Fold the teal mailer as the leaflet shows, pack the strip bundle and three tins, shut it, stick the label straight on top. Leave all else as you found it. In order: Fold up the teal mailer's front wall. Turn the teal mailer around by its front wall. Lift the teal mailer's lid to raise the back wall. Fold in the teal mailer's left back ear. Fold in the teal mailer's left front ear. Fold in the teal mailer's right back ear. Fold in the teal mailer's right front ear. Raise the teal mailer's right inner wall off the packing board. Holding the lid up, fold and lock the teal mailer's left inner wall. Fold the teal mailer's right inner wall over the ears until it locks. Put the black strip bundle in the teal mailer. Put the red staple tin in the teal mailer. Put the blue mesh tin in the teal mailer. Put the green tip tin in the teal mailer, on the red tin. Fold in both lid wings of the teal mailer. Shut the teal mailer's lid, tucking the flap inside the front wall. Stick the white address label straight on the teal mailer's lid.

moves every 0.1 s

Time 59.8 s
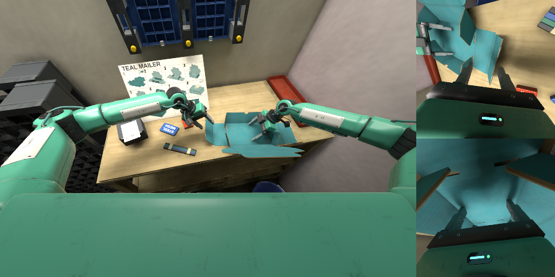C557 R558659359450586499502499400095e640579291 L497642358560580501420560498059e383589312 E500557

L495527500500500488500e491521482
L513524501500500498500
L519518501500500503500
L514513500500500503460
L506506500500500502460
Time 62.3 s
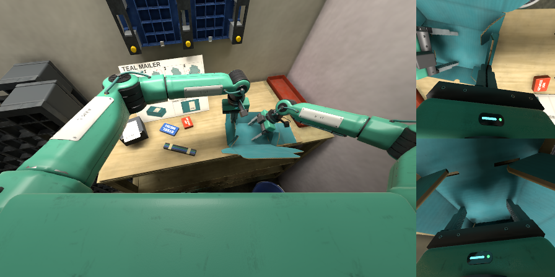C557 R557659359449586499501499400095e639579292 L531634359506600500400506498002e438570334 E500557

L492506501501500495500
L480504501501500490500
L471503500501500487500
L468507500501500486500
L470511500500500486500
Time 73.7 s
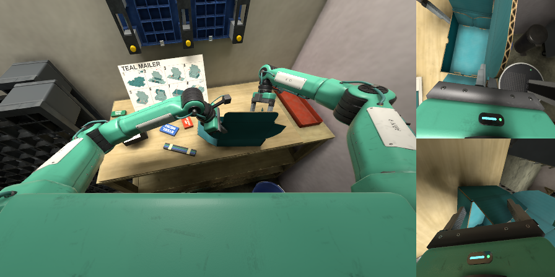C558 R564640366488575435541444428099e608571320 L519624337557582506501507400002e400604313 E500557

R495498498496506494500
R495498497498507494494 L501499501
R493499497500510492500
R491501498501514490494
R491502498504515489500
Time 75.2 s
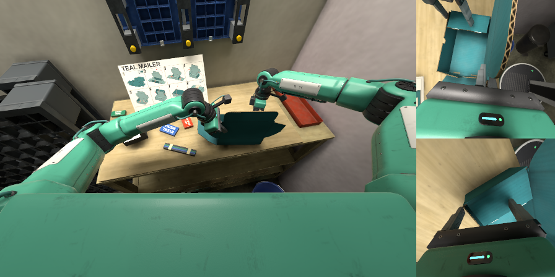C558 R559644368494598479468478408105e622563313 L519624337557582508502508400002e400604313 E500557

R513500492501533493494e510494493
R511501487497535493500
R509501484494535494486 L499499499
R504502480491533496500
R501502479489531497486
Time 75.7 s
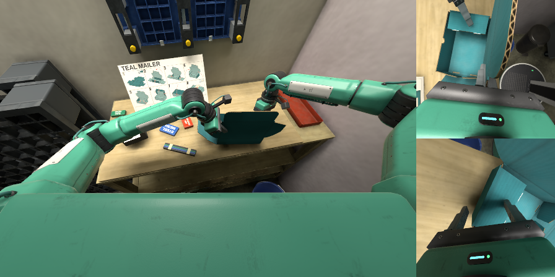C558 R564644362492597476418479447085e627562308 L519624337557582508502508400002e400604313 E500557

R497502478487529497500
R494502480486526497492
R491503482484522499500 L499499500501499499500
R490505484483517500496
R491508489486509496500
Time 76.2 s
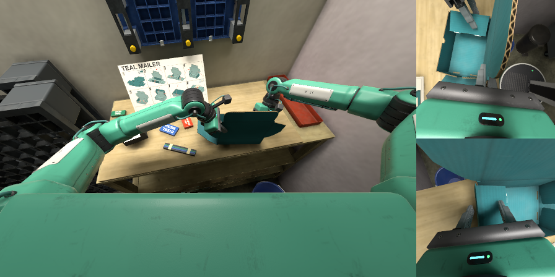C558 R562646352480588457403475494059e628565308 L519624337557582508502509400002e400604313 E500557

R494511494490502493491
R498512495492499492500
R499512495492498493490
R502510495492498493500
R502510495493498493490
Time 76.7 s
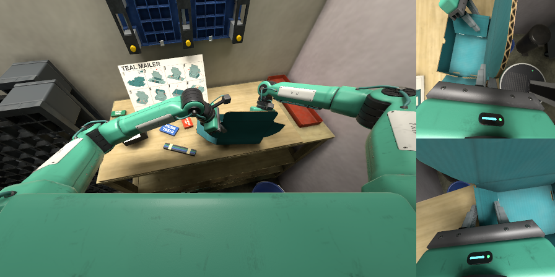C558 R562651351491582443401488498041e619568314 L518624338557582508502508400002e400604313 E500557

R504508496496499493490
R504507497499500495490
R507504498500500496485e495498504
R508503498500500496490
R507502498500500498490
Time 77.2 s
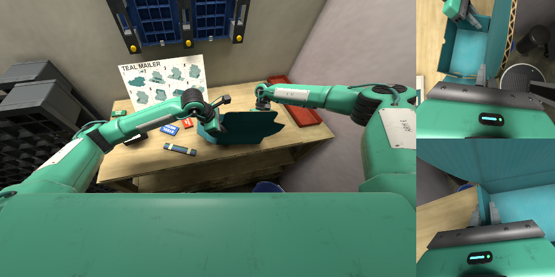C558 R565653350499580440400497498017e616568317 L519624338557582509503509400002e400604313 E500557

R504502498500500500492
R502502498500499500494
R501502498500499499495
R500503498500500499495
R500504498500500499500
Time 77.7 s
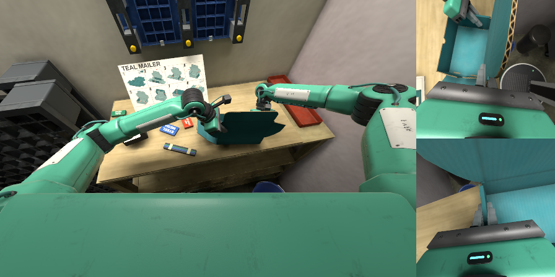C558 R566653350501580440400499498008e616567316 L519624338557582509502509400002e400604313 E500557

hold
hold
R500511498500500500507
R500518498
R500523498500500500507
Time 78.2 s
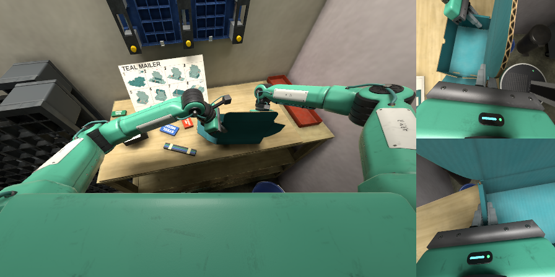C557 R566655351501580440400500498010e616568318 L519624338557582509502509400002e400604314 E500557

R500524497
R500519497
R501516496
hold
R500514495496500501510
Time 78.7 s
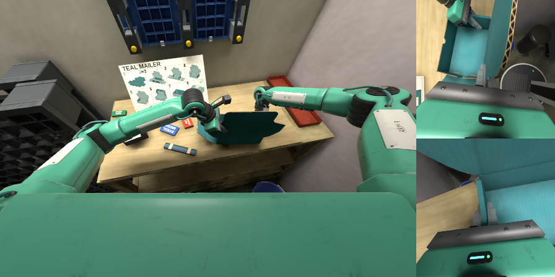C557 R566658352501582443400501498019e615570318 L519625338557582509502509400002e400605314 E500557

R500514495496500501504
R501512495494500500497
hold
hold
R501512494493499500497
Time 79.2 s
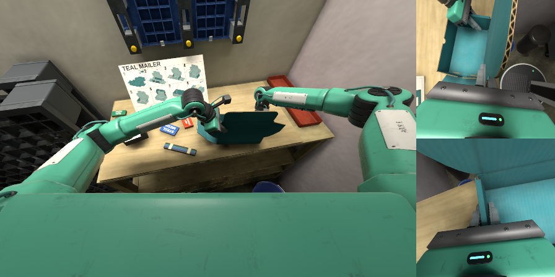C557 R566658352501583445400500499014e616570317 L519624338557582509502509400002e400605314 E500557

hold
hold
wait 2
R501504494 L501499500500500500533
R501497494 L500499500
R501497494 L494499500
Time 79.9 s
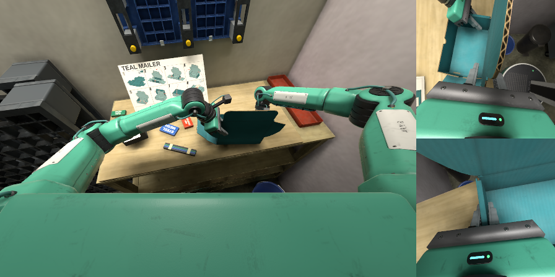C558 R566657350501582442400500498013e616569316 L519624338557582509502509400035e400604313 E500557

R500498495496500500486 L486499499500500499500
L472498500
L460498502
L450498503
L445499504500502500520
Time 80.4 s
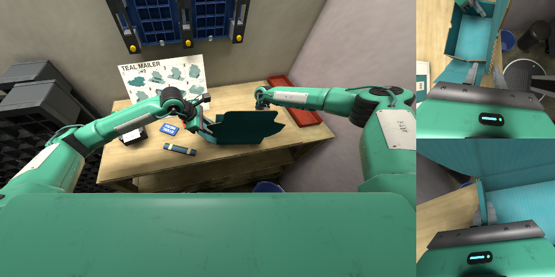C558 R566657350501581441400500499008e616569316 L499623339558581509502509400035e385602306 E500557

R500501498498499500500 L451501506503512499500
R500501498 L461504508505523497500
L471506510507530495500
L477507511508533495500
L479508511508535495500
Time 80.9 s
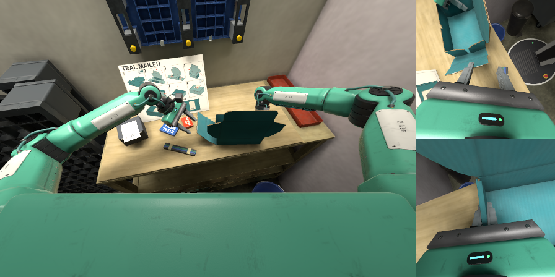C558 R566657350501581441400500499008e616569316 L481626345563577488458521412055e371597297 E500557

L480508511508534495500
L481508511508534494500
L482509510509534494500
L484513509509535494500
L488519508509533495500
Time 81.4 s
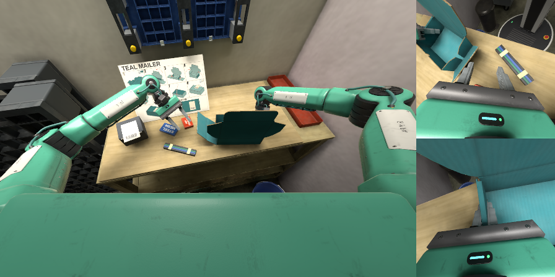C558 R566657350501581441400500499008e616569316 L472632351556574461418539458055e377598302 E500557

L496530506509530495500
L506537502508525495500
L514538500507521495500
L519529500506516496500
L523509499503508498500
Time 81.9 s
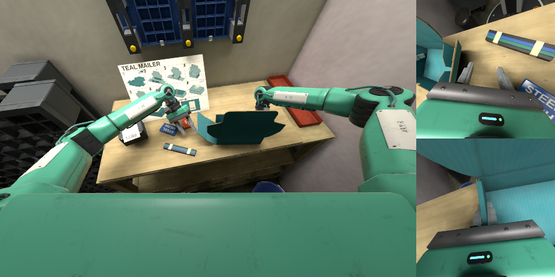C558 R566657350501581442400500499008e616569316 L477649352545574451414550497055e390603308 E500557

L525488497501502500500
L523477496
L521475496500500500500
L521479496497502497500
L520485496495504494500
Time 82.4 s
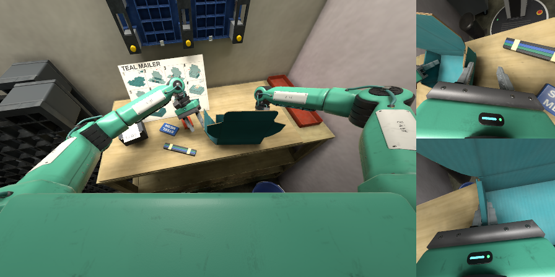C558 R566657350501581442400500498008e616569316 L489639350545572448415552498055e397602313 E500557

L521488498496503495500
L524490499
L526492500
L525495500
L519497500500499502500
